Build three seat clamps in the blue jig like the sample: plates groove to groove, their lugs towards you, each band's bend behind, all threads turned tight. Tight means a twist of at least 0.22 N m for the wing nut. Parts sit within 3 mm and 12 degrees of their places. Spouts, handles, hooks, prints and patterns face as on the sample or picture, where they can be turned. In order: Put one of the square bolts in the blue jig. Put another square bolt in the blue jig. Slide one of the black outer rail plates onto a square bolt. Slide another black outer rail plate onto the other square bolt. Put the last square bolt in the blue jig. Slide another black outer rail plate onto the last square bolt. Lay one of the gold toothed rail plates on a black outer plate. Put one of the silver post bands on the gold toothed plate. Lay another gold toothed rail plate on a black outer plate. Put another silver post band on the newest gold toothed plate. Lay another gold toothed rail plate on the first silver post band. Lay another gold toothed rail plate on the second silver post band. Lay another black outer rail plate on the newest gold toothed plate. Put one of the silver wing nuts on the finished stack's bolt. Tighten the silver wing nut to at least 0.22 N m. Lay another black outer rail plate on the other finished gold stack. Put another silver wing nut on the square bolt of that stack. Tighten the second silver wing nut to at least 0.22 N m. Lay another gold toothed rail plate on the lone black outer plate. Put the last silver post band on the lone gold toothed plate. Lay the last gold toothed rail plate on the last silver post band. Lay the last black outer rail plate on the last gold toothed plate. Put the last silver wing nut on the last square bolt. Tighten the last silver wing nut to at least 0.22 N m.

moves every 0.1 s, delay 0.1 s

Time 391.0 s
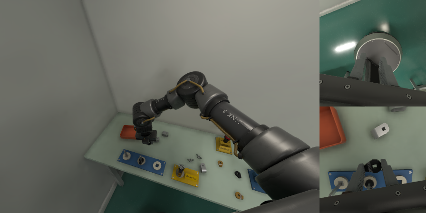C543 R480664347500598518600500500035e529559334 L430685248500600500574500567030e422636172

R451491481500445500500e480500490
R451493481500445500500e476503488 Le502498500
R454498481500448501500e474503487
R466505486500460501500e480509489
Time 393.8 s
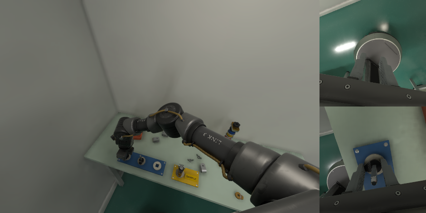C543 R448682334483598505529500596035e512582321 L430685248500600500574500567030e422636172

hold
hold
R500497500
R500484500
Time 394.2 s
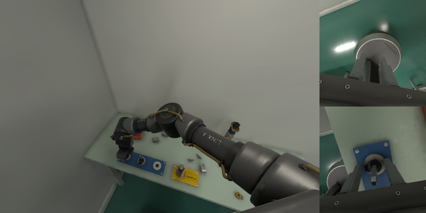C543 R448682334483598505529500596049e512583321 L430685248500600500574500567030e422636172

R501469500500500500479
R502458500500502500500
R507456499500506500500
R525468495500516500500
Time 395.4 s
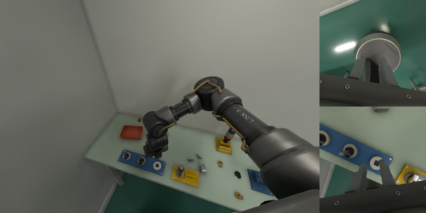C543 R497660325494598519596501529028e547566339 L430686248500600500574500567030e422636172

R568501487499537499500e526485504
R568501486499538499500e529491502
R568500485500537499500e533497500
R567500486500537499500e539499499
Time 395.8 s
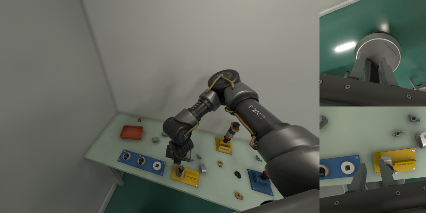C543 R526660320504598519597501474028e560560341 L430685248500600500574500567030e422636172

R568500486499538499500e547500496
R567500485500537499500e551500493 Le501500500
R567500485500536499500e558498488
R565500484500536499500
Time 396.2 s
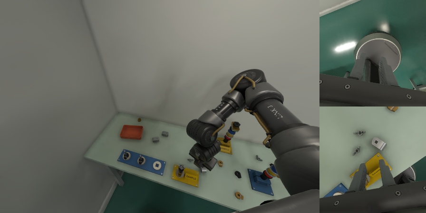C543 R555659313514598514568501426028e580560339 L430685248500600500574500567030e422636172

R564501482499536499500
R564500479499537499500
R562499475500536499500
R560499470500536499500
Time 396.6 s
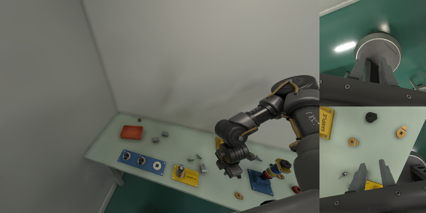C543 R583660305520598504518500402028e611559328 L430685248500600500574500567030e422636171

R557499466500536499500e571505429
R555500463500537499500e568507416
R555500462500537499500e558504406
R554500462500536499500
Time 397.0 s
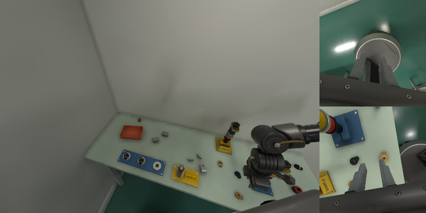C543 R608659290520598492463500407028e643560297 L430685248500600500574500567030e422636172

R553499462499536499500e531493407
R552500463500535499500e518488416
R548504467500532499500
R536511475500526500500
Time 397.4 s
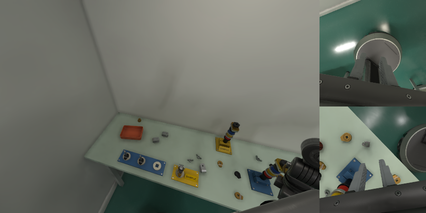C543 R632660274513597482420500439028e657558257 L430686248500600500574500567030e422636172

R520515486500517500500
R509511494499509499500
hold
hold
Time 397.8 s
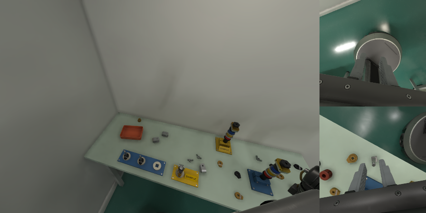C543 R640665269509597479409500459028e658555246 L430686248500600500574500567030e422636171

hold
hold
R500500500
R500506500500502500500
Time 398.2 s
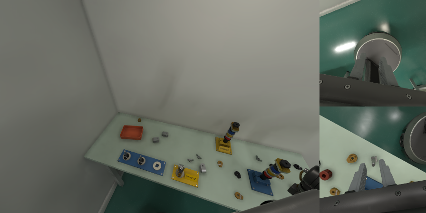C543 R640665269510597479409500459028e658556247 L430686248500600500574500567030e422636172

R500517500500506500500
R500525500501507500500e499503522
R500528500e498502530
R500525500e497504528
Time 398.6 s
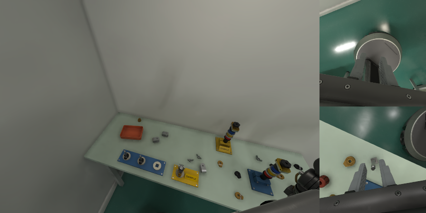C543 R640673269508597479406500466028e658556252 L430685248500600500574500567030e422636172

R500518501
R500511500500500500472
R499505499
hold
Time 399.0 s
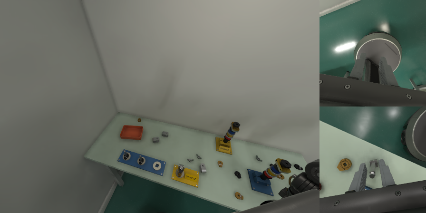C543 R640680269508597479406500466020e657558262 L430685248500600500574500567030e422636172

R500500500
hold
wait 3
R497488501500495500500e502493495
R492476504500489500500e502489491 Le501498500
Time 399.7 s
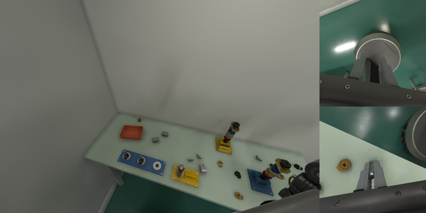C543 R640680269508597479406500466008e656558262 L430685248500600500574500567030e422636172

R477478511500478500500
R462486521500467500500
R456491535500461500500
R457493546499458500500
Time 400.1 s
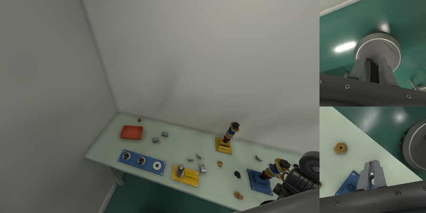C542 R630672274514598483422500437008e656558266 L430686248500600500574500567030e422636172

R458495552499456500500
R460495553500456500500
R461494552500457500500e469513554
R460494552501458499500e467508552
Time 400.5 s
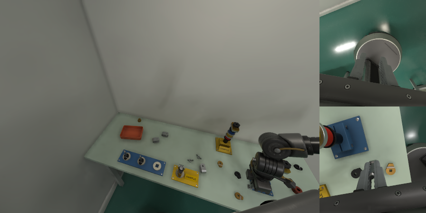C543 R612670295521598494477499403008e646568289 L430686248500600500574500567030e422636171

R456494550501457500500e462501550
R450494544500456500500e460496549
R445494533500457500500e457497545
R439494521500457500500e449497544
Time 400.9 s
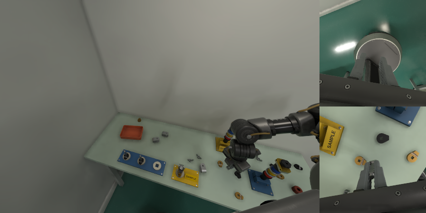C543 R592667317520597509542500409008e630568311 L430685248500600500574500567030e422636171

R436493511501458500500e446497541
R434493504500458501500e446500533
R434494500500457501500e445498528
R434494500500457501500e443493524
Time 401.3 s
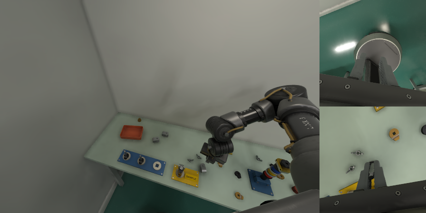C543 R564664323510597520589500454008e606567329 L430685248500600500574500567030e422636172

R433493500500457500500e446496519
R434493499500458500500e453498513
R434494498500457501500
R433494498500456501500
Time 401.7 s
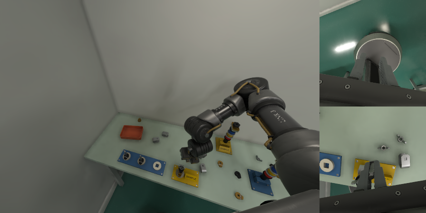C543 R535661323496597522598500518008e583566338 L430685248500600500574500567030e422636172

R434497498500457500500
R437504498500457500500
R449518498500460501500
R464530499500465501500
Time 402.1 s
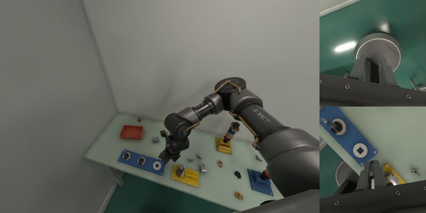C543 R506661321484598515566500575008e565568340 L430685248500600500574500567030e422636172

R481533499500474501500
R495528500500483501500
R501517500500492501500
R502506500500498500500
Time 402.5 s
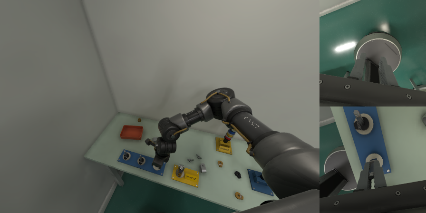C543 R495673321478597507530500595008e561578338 L430685248500600500574500567030e422636171

hold
hold
R500501500
R500502500
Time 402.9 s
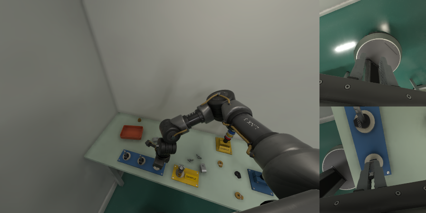C543 R496675321478597506528500596008e562579338 L430685248500600500574500567030e422636172

R500504500
R500504500
R500503500
R500503500
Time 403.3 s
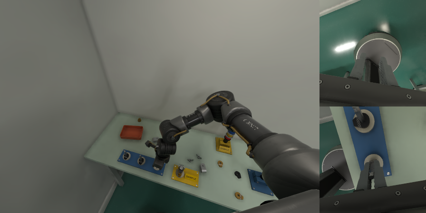C543 R495676321478597506529500596008e562580337 L430685248500600500574500567030e422636172

hold
hold
hold
R500501500
R500503500
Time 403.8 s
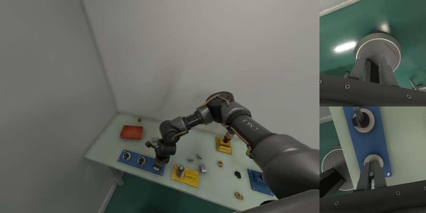C543 R495677321478597506529500596008e562581337 L430685248500600500574500567030e422636172

R501503500
hold
R500500500
hold
